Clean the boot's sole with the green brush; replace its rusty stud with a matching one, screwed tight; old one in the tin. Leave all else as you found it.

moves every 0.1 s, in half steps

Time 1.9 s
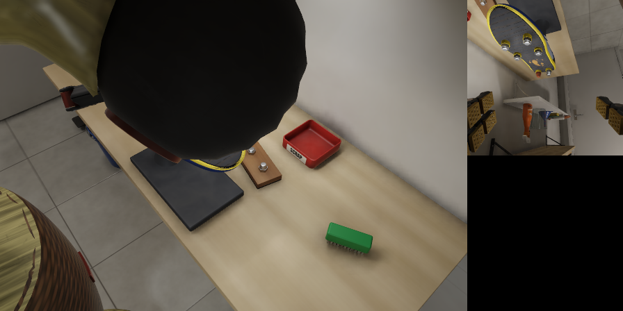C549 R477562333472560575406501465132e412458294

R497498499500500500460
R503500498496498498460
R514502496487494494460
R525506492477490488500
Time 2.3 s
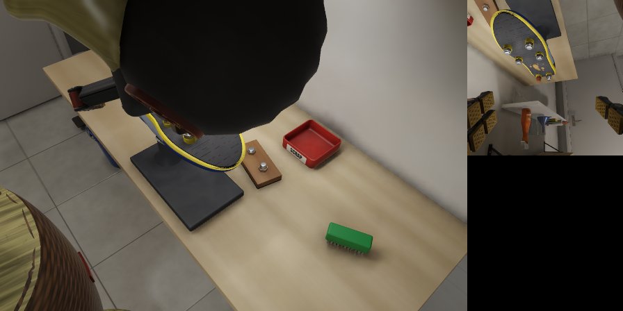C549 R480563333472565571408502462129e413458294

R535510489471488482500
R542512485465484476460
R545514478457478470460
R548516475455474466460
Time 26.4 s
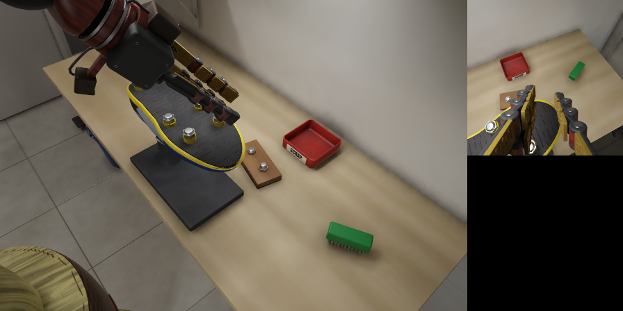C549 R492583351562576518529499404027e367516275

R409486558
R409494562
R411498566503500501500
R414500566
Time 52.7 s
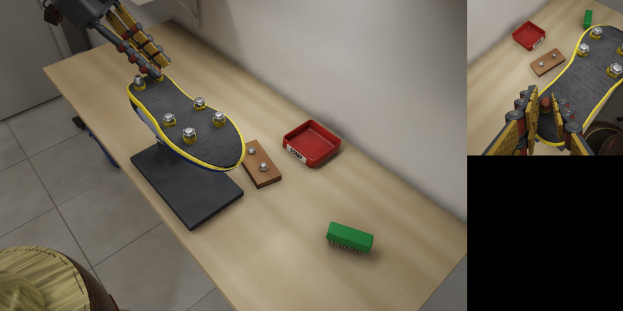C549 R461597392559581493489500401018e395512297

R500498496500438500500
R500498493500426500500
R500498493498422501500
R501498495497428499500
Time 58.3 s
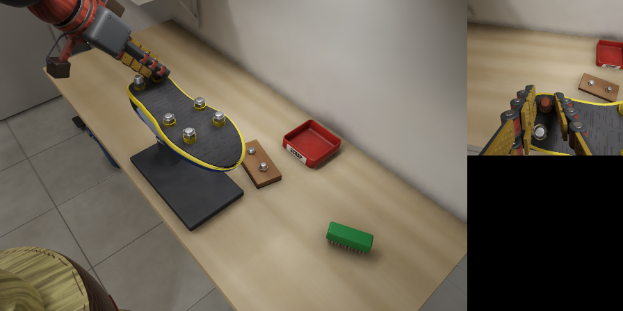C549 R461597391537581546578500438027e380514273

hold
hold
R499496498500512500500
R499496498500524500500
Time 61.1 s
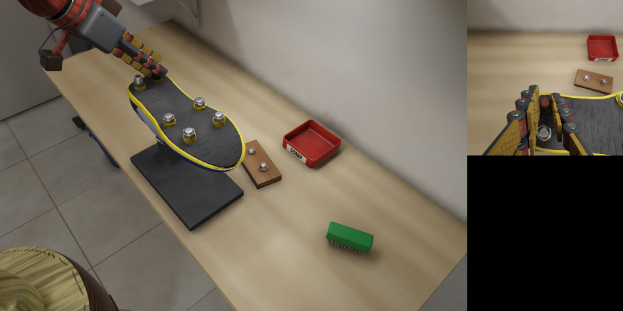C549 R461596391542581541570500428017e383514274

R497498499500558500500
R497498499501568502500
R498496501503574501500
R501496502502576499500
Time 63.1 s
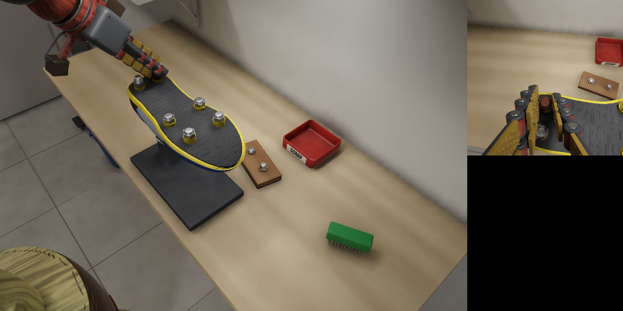C549 R461597391538581545576501435018e381514274

R499496498499538498500
R499496498500548500500
R498498501500558500500
R498496501502570499500
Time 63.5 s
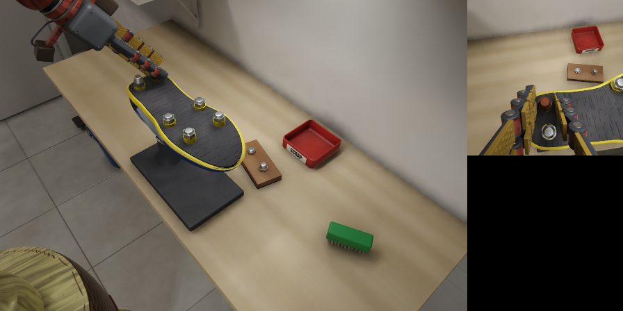C549 R461597391548581532555500416026e387513277

R498496501502578499500
R500496500502578499500
R500496500500570500486
R499498498500554500500
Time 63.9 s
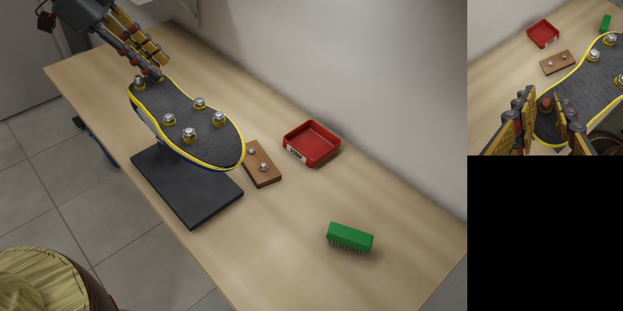C549 R461597392559581499497500400026e395512294

R500498496500532500500
R499498494500504500500
R499496494500478500500
R500496493500452500500
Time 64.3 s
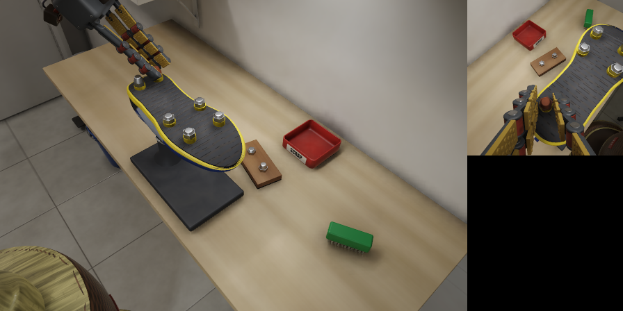C549 R460597392559581494491500400020e395512297

R501496495500434500500
R501496495500426500500
R500496493498424501500
R500496496497430499500
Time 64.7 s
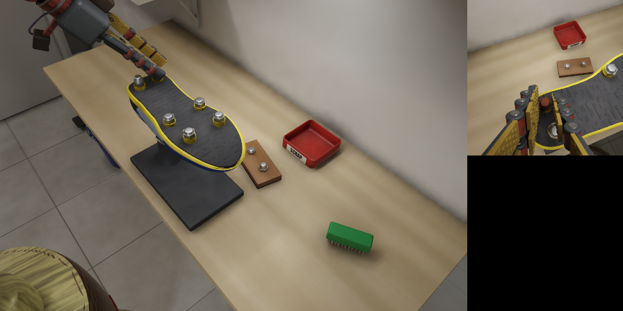C549 R461597391553581525542501409018e388513279

R500496496499440498500
R502496496498448497510
R502496496498458497509
R501496497498472497500
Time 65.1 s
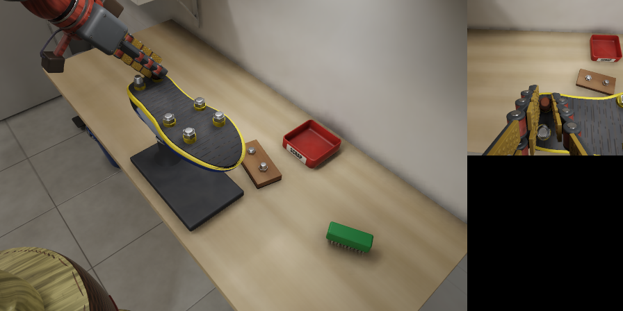C549 R461597391538581544574501433017e381514274

R501496497498486497500
hold
hold
hold
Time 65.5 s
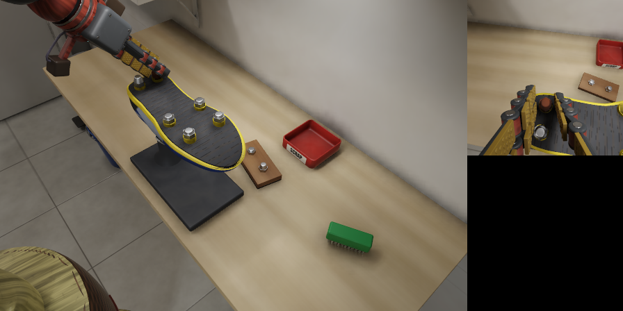C549 R461597391537581546578500438026e380514274

hold
hold
R501498497500512500500
R499498498501526502500
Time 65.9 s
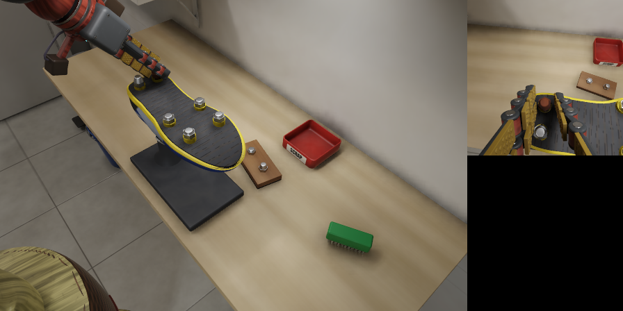C549 R461597391539581543574500433026e381514274

R497496499503538501500
R497496499502548499500
R497498499500558500500
R500496500500570500500
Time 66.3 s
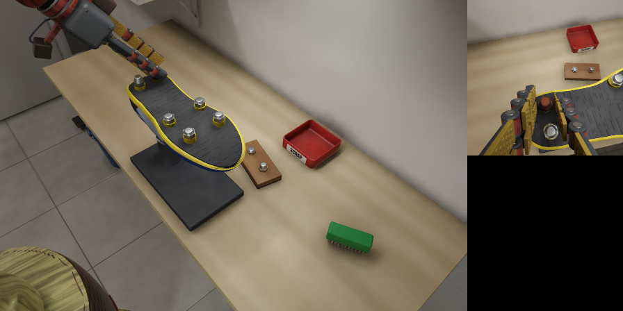C549 R461597391553581526544500410026e387513277

R500496500500578500500
R498496501502578499500
R498498501502570499486
R499498498500554500500
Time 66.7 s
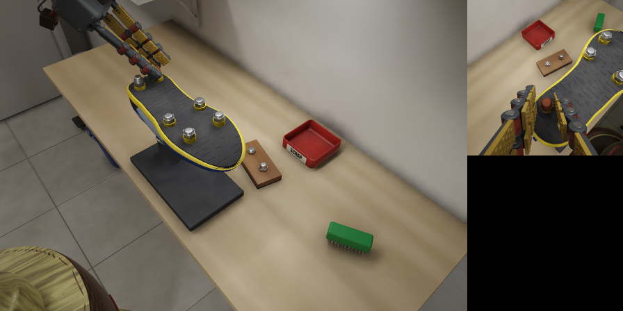C549 R461597392559581496492500400026e395512294

R500498496500532500500
R499498494500504500500
R499498494500478500500
R499496494501452502500
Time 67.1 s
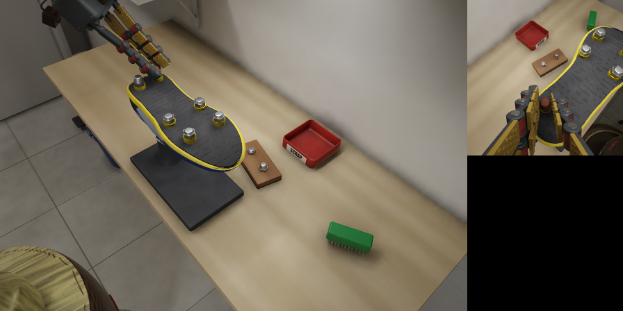C549 R461597392559581497495500400017e395512297

R499496494501434502500
R499498494500426500500
R499498494497424499500
R500498496497430499500
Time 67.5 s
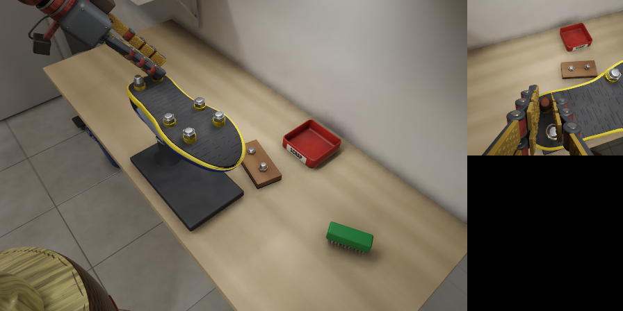C549 R461597391551581529548502412017e388513278

R500498496497440499500
R500498496496448498510
R500498496496460498500
R500498496496474498500
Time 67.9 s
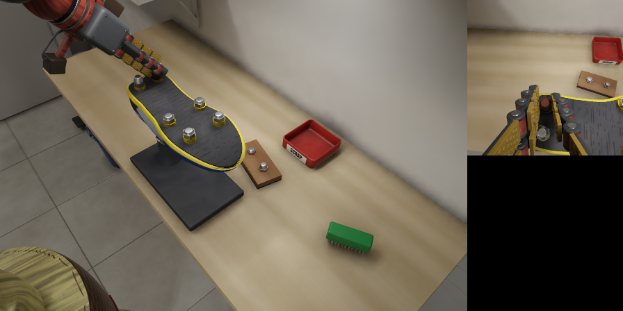C549 R461596391538581545575501434017e381514273

R500498496499498498500
R498498497499520498500
R499496498499538498500
R500496500500548500500
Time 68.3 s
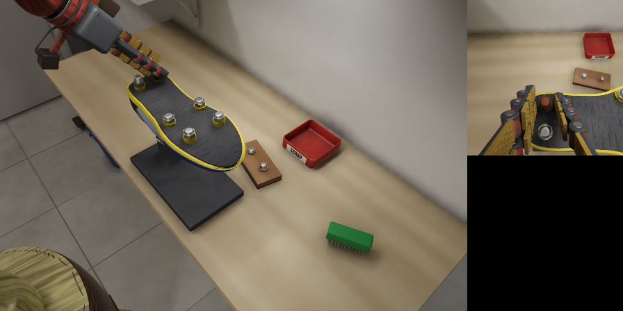C549 R461596391546581537563500422027e383514274

R500498500500556500500
R500496500500570500500
R497494499500578500500
R498496501502578499500
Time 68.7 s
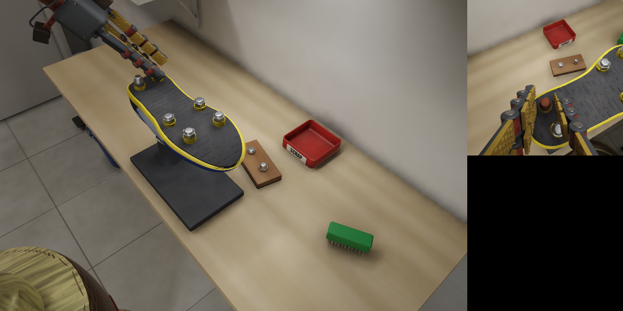C549 R461596392558581510517500401027e392512285

R500498500502572499485
R501498497500554500500
R500498496500532500500
R499498494501504502500
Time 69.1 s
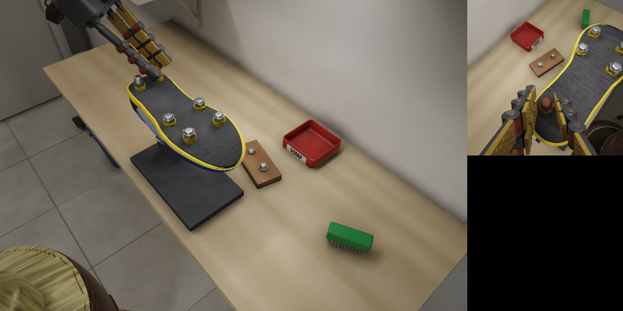C549 R461597392559580491484500401025e396512299

R499498494501478502500
R499496494500452500500
R499496494500436500500
R499496494500428500500
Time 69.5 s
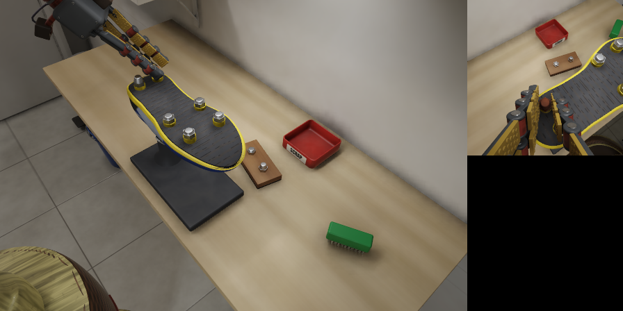C549 R461597391557581513521501402017e393512287

R499498494498426501500
R500498496497430499500
R500498496497440499500
R500498496496448498510
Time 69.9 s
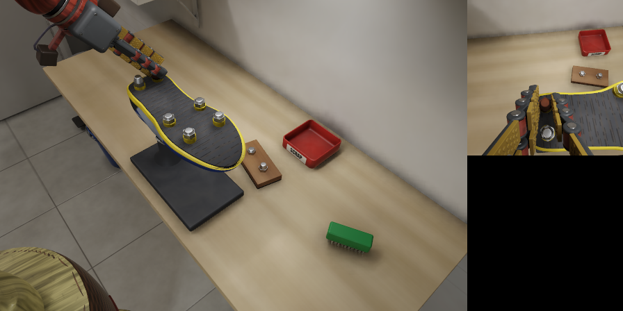C549 R461597391544581539564502424017e384514274

R500498496496458498500
R500498496498472497500
R500496496499496498500
R501496497499518498500
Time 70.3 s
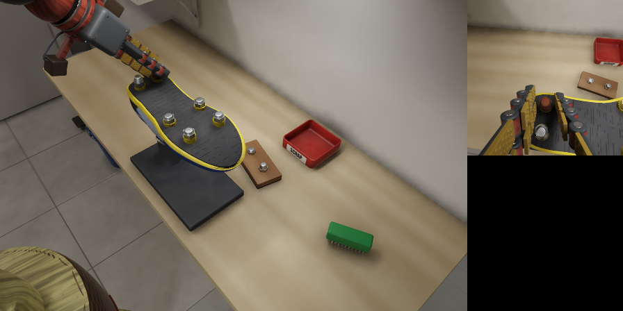C549 R461596391539581544574501433027e380514273

R499496498500536500500
R499496498500548500500
R497496499500558500500
R498496501500568500500
